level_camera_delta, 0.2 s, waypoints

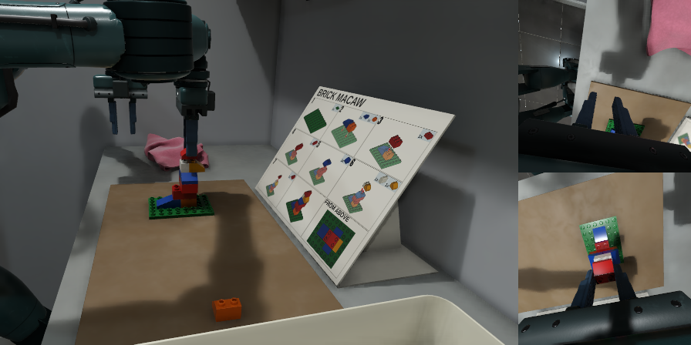R -127 185 707, 0 100 0, -29 0 96, 31. L -306 183 839, 1 100 1, 95 -1 30, 28. Base. Camera 327, 2 31 95, 100 -6 0

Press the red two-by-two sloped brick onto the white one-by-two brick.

R498505500500500500469 L500500500 B500500500
